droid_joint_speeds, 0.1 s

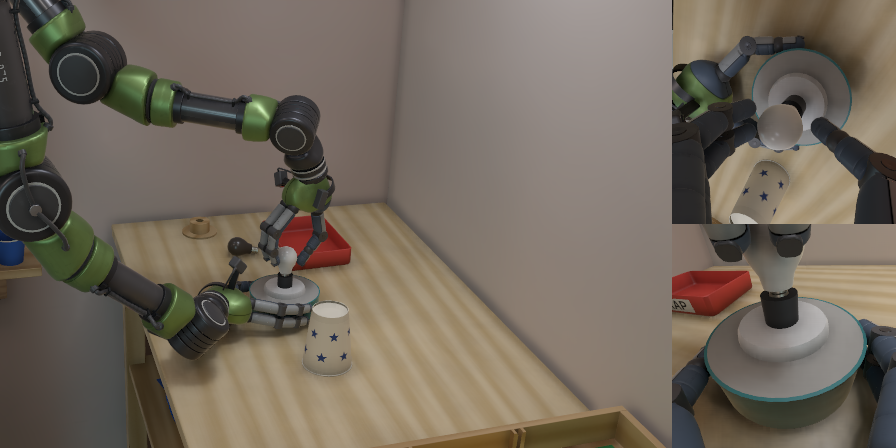R joints -1 0 50 106 -57 -33, 545 -87 25, 94 27 -22, 27 -96 0, 112, tips 0 -64 145, 12 66 147, -12 65 147. L joints -33 32 54 -17 -70 -133, 561 -83 104, -30 -4 -95, 94 18 -30, 47, tips 0 32 145, 12 -32 147, -12 -32 147. Torso joints 738. Base. Camera -68 -1469 835, 42 81 -40, 90 -44 6

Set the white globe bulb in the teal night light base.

[0.00, 0.00, 0.00, 0.00, 0.00, 0.00, 0.23, 0.000, 0.000, 0.000, 0.000, 0.000, 0.000, 0.000, 0.000, 0.000, 0.01, 0.01, -0.02, -0.25, -0.71, 1.88, 0.63, 0.000, 0.000, 0.000, 0.000, 0.000, 0.000, 0.000, 0.000, 0.000, 0.000, 0.000, 0.000, 0.00]
